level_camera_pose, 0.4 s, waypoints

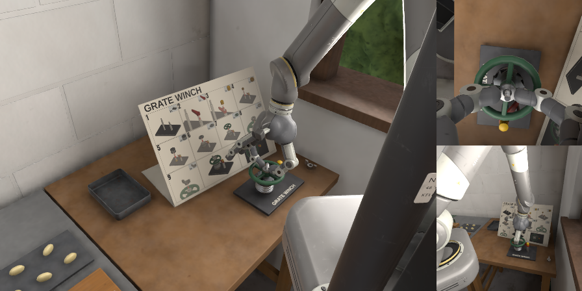R 148 626 733, -12 98 -16, -77 1 64, 16, tips 0 -23 158, 30 107 170, 0 17 160, -30 107 170. Base. Camera 726, 1 60 80, 100 -2 0
R537657433488598484423501564016t500500500i500500500m500500500r500500500 B500500500

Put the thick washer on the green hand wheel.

R537656433488598485423501564016t500499499i500499500m500501500
